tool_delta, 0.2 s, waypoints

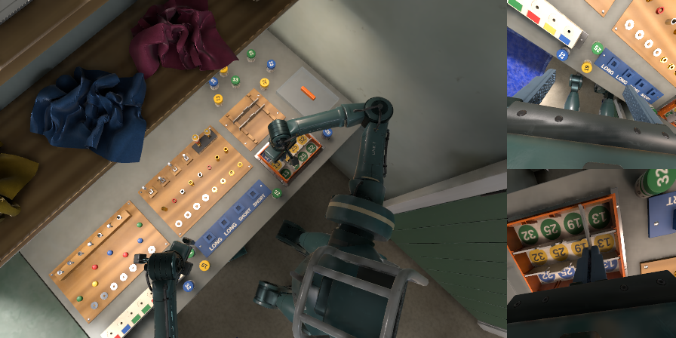R 100 1178 318, 12 98 -13, -71 0 -71, 2. L -213 1007 -47, 0 100 0, 38 0 93, 110. Base. Camera 1239, 0 97 23, 100 0 0

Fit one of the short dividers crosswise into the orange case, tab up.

R499500505500500500498
